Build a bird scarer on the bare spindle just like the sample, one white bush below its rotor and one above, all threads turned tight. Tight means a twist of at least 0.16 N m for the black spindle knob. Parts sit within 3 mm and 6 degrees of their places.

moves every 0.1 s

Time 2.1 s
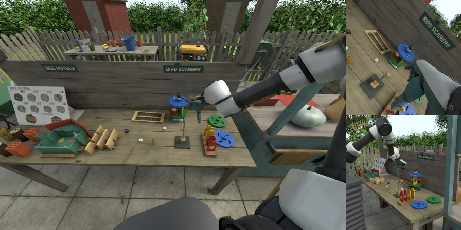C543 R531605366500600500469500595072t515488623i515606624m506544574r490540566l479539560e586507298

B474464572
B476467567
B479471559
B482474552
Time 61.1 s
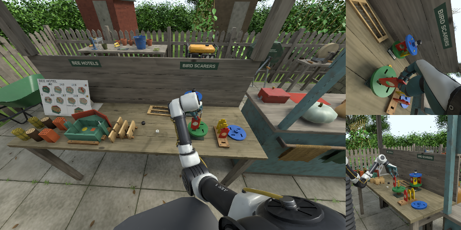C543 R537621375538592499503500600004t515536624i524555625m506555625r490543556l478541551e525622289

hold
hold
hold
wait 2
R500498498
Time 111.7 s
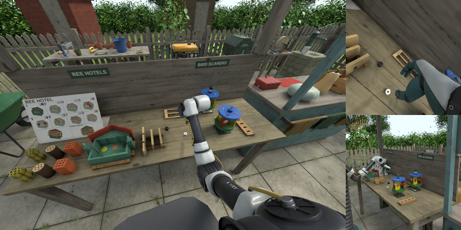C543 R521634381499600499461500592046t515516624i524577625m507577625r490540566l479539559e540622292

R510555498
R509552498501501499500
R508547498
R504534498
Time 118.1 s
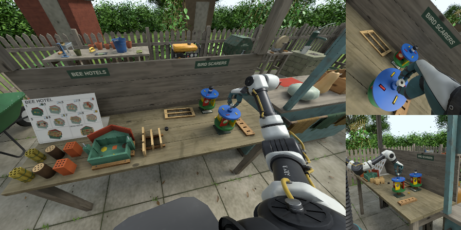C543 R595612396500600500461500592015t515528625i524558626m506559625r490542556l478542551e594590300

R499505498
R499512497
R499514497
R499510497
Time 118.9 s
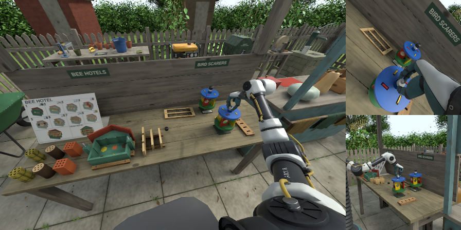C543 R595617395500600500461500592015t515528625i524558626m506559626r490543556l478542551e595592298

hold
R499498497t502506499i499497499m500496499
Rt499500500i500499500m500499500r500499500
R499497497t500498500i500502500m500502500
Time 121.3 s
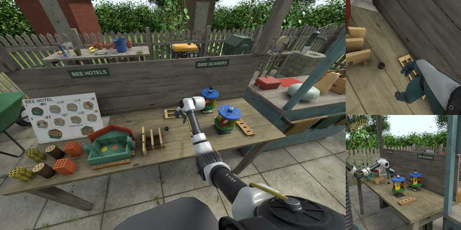C543 R512645393500600500437500578053t515513624i524581625m506581625r490540566l479539559e539616300

R443523498501495500500
R447522498500495500500
R451522498500496500500
R466519498500497500500
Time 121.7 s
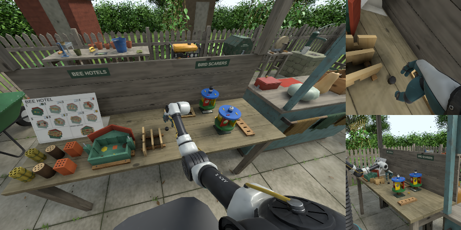C543 R493655393500600499432500574053t515513624i524581625m506581625r490540566l479539559e525614299

R480515499
R493510499501499500500
R498506499
hold
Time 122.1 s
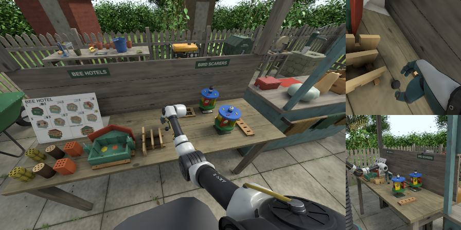C543 R490659393500600500432500573053t515513624i524581625m506581625r490540566l479539559e522613299

hold
hold
R500509498t500505500i500495500m500495500
R500518499
R500525499t500505500i500495500m500495500
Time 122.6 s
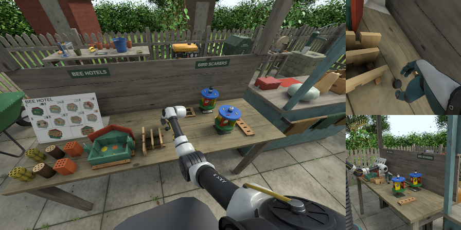C543 R490662393500600500431500573046t515516624i524577625m506577625r490540566l479539559e522614299

R500521500500501500500t500504500i500495500m500495500
R500513499t500504500i500495500m500495500
Rt500504500i500495500m500495500
R500499499t500504500i500495500m500495500
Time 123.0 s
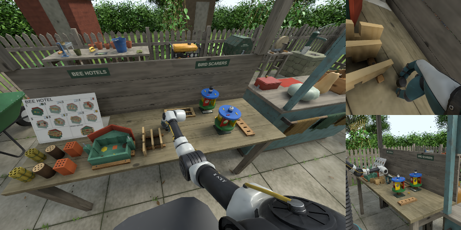C543 R490668393500600500432500573035t515521624i524571625m506571625r490540566l479539559e522613299

Rt500504500i500495500m500495500
Rt500504500i500495500m500495500
Rt500504500i500495500m500495500
Rt500505500i500495500m500495500
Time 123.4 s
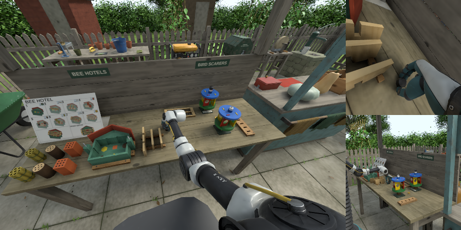C543 R490669393500600500432500573025t515525625i524565625m506565625r490540566l479539559e522613299

Rt500501500i500495500m500499500
Rt500502500i499499500m500499500
Rt500509498i499497499m500496498r500500499l500500499
Rt501516496i499495498m500493497r500500497l500500497
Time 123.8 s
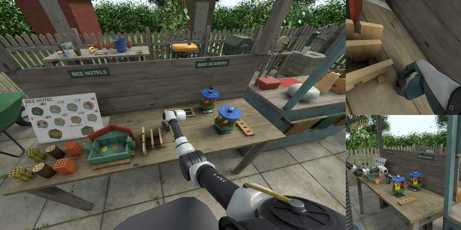C543 R490669393500600500432500573024t515525625i524563626m506564626r490540566l479539559e522613299

Rt502519494i499492497m500491496
R499498499r500500497l501500497
R499494499t501518495i498491497m499490496r500500497l501501498
R501483499l501501498
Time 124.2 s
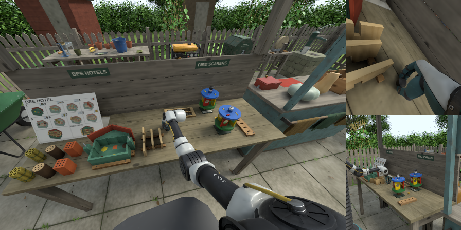C543 R490668393500600500432500573021t516527624i524563625m506564625r491540562l479539556e522613299

R507471499r500500497l500500498
R523465499500501500500t500515496i499493498m500492497l500500498
R539466499500502500500t500513497i499494499m500493498r499500497l500500498
R551468500500502500500l500501498
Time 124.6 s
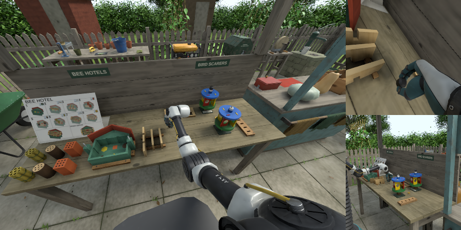C543 R498658393500600500433500574021t515527624i524563625m506564625r490540559l479540553e527615298

R554468500500502500500t500515496i499492498m500492497r500501498
R555468500500502500500l500501499
R554467500500503500500r500501499
R554468499499503500500r499501499l500501499
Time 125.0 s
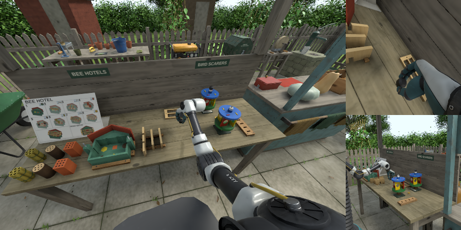C543 R518646394500600501435500576021t515527624i524562626m506564626r490541557l478541551e542617300

R554468499499503500500
R555468500
R554468500500502500500t501515496r500502499
R554468500500503500500
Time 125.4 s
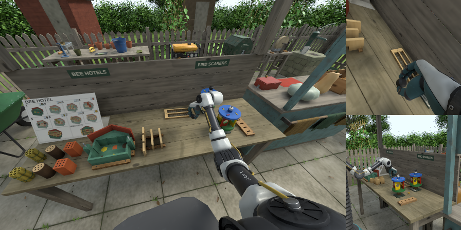C543 R539635394500600500438500578021t515527624i524562626m506564626r490542556l478542551e559613302

R553468499500503500500
R553468500500503500500
R553468500
R554469500500503500500
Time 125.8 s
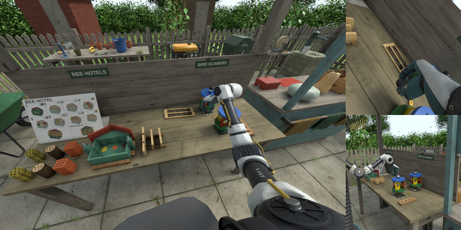C543 R559623395500600500441500580021t515527624i524562626m506564626r490543556l478542551e575604303

R555468499500503500500
R554468499500503500500
R554468499500502500500
R552470499500502500500
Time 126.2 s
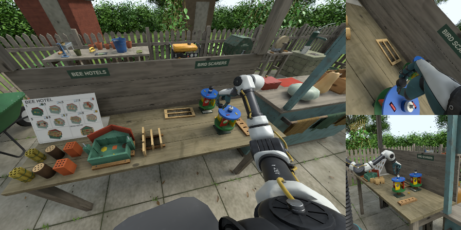C543 R580612395500600500443500583021t515527624i524562626m506564626r490543556l478542551e588593303

R548474499500502500500
R535486499500502499500
R520500499
R507506499t502516496m499491496
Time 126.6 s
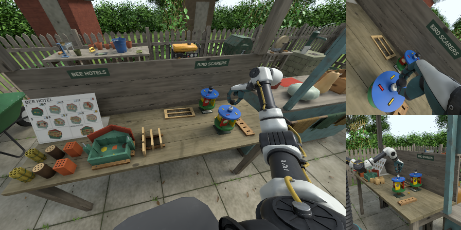C543 R594607396500600499445500584021t515527624i524562626m506564626r490543556l478542551e592586305

R502505498
R499501498
hold
hold
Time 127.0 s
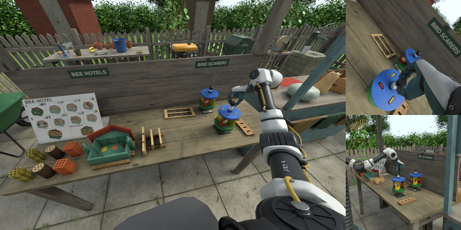C543 R595608396500600499445501584021t516527624i524562626m505563625r490543556l478542551e592587304

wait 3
R498498498
hold
Rt500516496m500492497
hold
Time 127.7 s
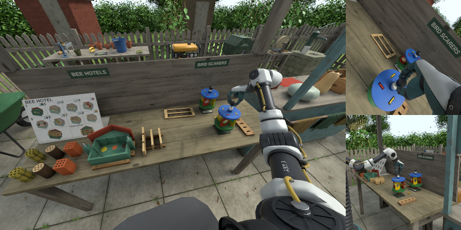C543 R595609396500600499445501584021t516527624i524562626m505563625r490543556l478542551e592587304

hold
R499501498
R499504497
R500507496
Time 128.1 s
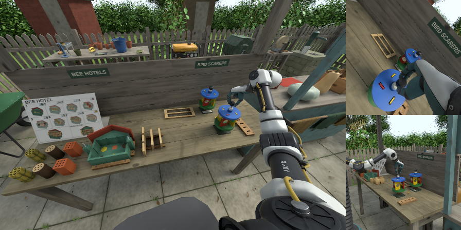C543 R595610396500600499445501584021t515527624i524562626m506563625r490543556l478542551e592587304

R500506497
R500504498
R499502499
R499501498
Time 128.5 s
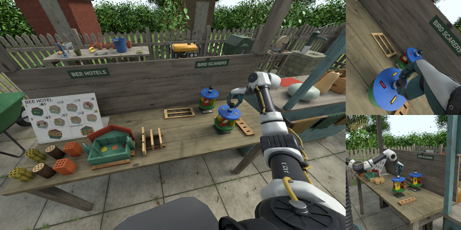C543 R595612395500600499445501584021t515527624i524562626m506563625r490543556l478542551e593588303

hold
Rt500518495i499492497
hold
hold
R499499499500511500500t500516496i499494498
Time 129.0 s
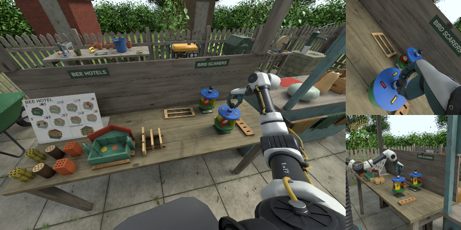C543 R595612395500600500446501584021t515526624i524561625m506563625r490543556l478542551e593588303

R499499499500524500500t500513497i499495499m500494498
R499499498500538500500t500514497
R499499498500546500500t501516496i498494498m500492497
R499499499500553500500t502517495i498493497m500491496
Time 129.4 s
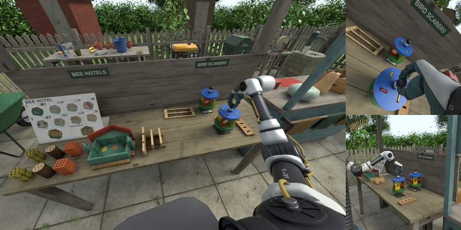C543 R595612395500600499492501600021t513527624i524562625m506564626r490543556l478542551e594593298

R499499499500558500500t503517495i498492497m500490496
R498499498500547500500
R498498498500527500500
R498498498
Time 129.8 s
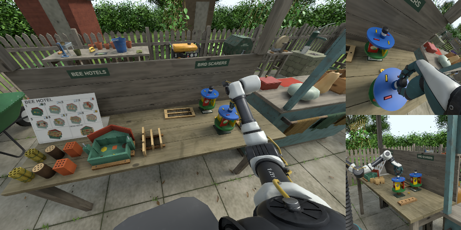C543 R595612395499600500542500591021t514527624i524562625m506564625r490543556l478542551e584600301

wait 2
Rt502512497i499494498m500493497
Rt500503499i500498499m500498499
Rt500499500i500501500m500501500
Rt500496500i500503500m500503500
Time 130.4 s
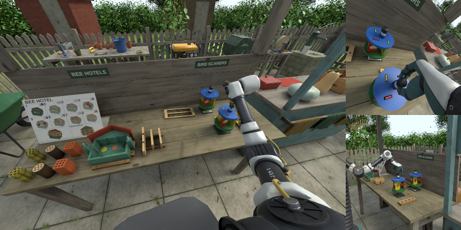C543 R595612395500600500543500590024t513526624i524564625m506566625r490543556l478542551e583601301

Rt500495500i500506500m500505500
Rt501495500i500508500m500506500r500499502l500499501
Rt501498500i500505500m500504500r500498506l501498505
Rr500498504l500498504
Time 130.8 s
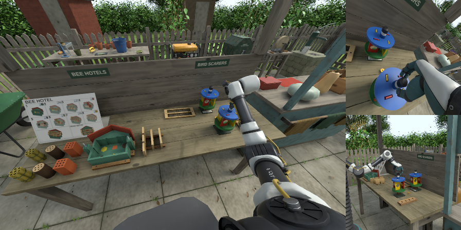C543 R595612395499600500542501591035t514522624i524571625m506572625r490541559l478540554e583601301

R500498500r500499506l501498504
R503498503m500499500r500499505l500499505
R503498507501499500500r500499505
R499498509501495500500r500500502
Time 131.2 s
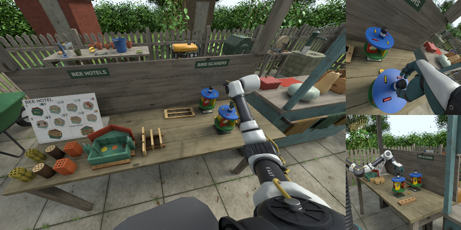C543 R596612397499600500542500591037t514519624i524571625m506571625r490540565l478539559e583600302

R493498511501491500500t501502500r500500501
R492498513501489500500
R494498514501488500500t502508500l501500500
R500498514501488499500t502510499
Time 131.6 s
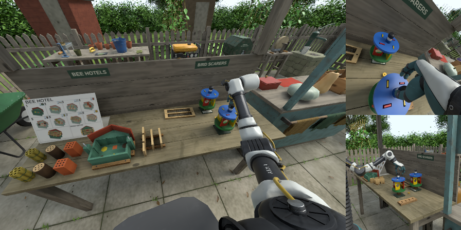C543 R594612402499600500528500596040t517516625i524571625m506571625r490540566l479539559e580598306

R505498512500488499500t500511499
R510498508500488499500t498511499
R512498502501487500500t495508499
R514498495501487500500t493504499
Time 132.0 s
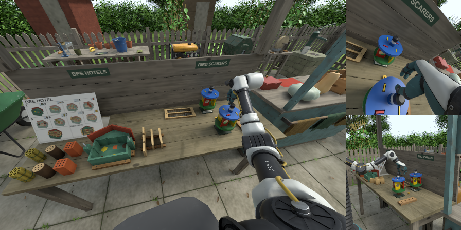C543 R597612405499600501513500599025t521531623i524571625m506571625r490540566l479539559e581594307

R512498490500488500500t491499500
R508499486500488499500t490494501
R502500483500487500500t492489501
R496500483500487500500t496486502
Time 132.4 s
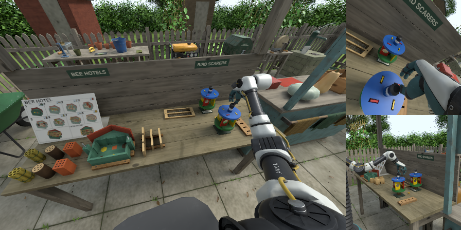C543 R599612401499600500497500600025t509531622i524571625m506571625r490540566l479539559e587593304

R490499484500487500500t500485502
R485499488500488500500t503489502
R483498492500488500500t506493501
R483498498500488500500t507497501
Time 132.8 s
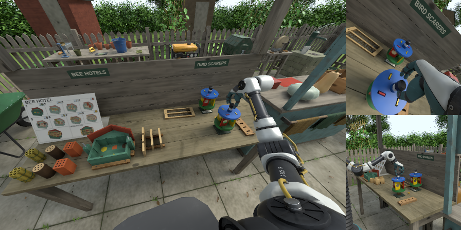C543 R594612398500600500481500598040t511516625i524571625m506571625r490540566l479539559e592594300

R484498503500488500500t506501500
R486499507500487500500t504504500
R490498510500488500500t503507500
R496498512500488500500t501508499
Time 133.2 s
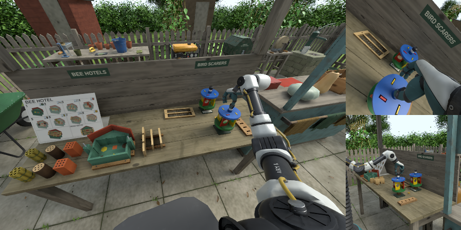C543 R590613400500600500466500594042t519514625i524571625m506571625r490540566l479539559e588593304

R500498512501488500500t499510499
R505498510501488500500t495511499
R510499507501488499500t491509499
R514499501500488499500t489505499
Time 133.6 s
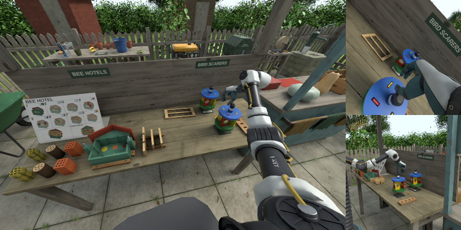C543 R591612405499600501451499587026t521530623i524571625m506571625r490540566l479539559e584587310

R516500495500487499500t488499500
R514499488500487500500t491494501
R510499484500488500500t494490502
R503499481500488500500t498488502
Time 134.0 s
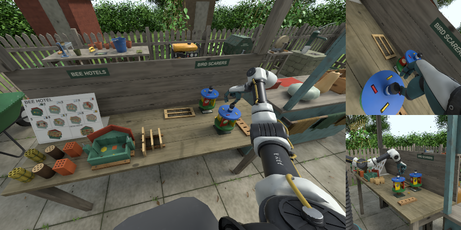C543 R595613401499600500438499578028t508528623i524571625m506571625r490540566l479539559e584583311

R498499481500489500500t501489501
R493498484500493500500t504492501
R489498487500497500500t506495501
R486498492t508499501
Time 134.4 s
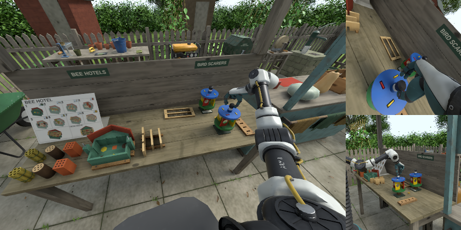C543 R593613396500600501431499573041t510515625i524571625m506571625r490540566l479539559e588585308

R485498497t507503500
R485498503t507506500
R487499507t505508499
R491499511t503511499
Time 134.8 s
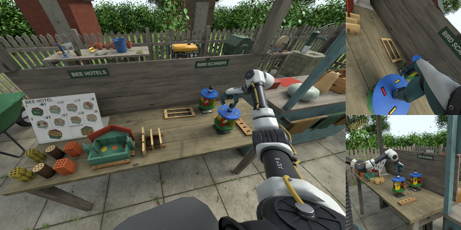C543 R588613398499600500431499573042t520514625i524571625m506571625r490540566l479539559e587587308

R496498514t499512499
R501498514t496512499
R507498513t492510499
R513499508t489505499
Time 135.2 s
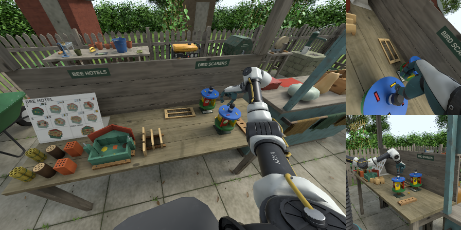C543 R589613403499600500431499573026t521530623i524571625m506571625r490540566l479539559e582583314

R516500503t489499500
R516499496t491495500
R515499491t494491501
R511499486t497489502
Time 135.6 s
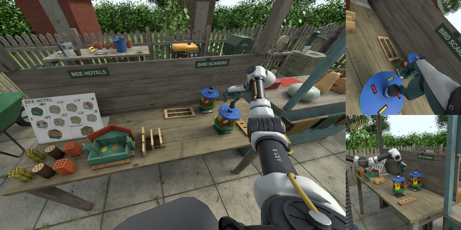C543 R594613402499600500431499573026t510530622i524571625m506571625r490540566l479539559e581579314

R506499484t500488502
R499498484t503491502
R495498485t505494501
R494498489t507497501
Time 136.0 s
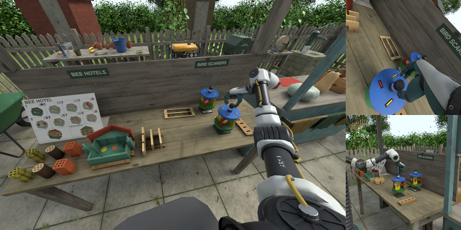C543 R594613397500600501431499573039t510517625i524571625m506571625r490540566l479539559e587584309

Rt506500500
Rt506503500
Rt504504500
Rt502505500
R496498498t502506499
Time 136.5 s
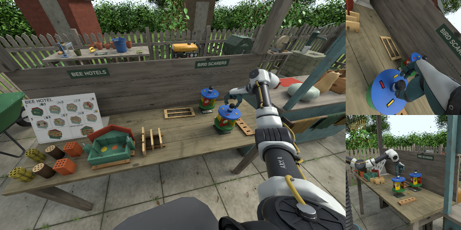C543 R594613397499600500431499573039t516517625i524571625m506571625r490540566l479539559e588585308

R490498496t501507499
R485498497t501508499
R483498500t501510499
R485498506t501511499
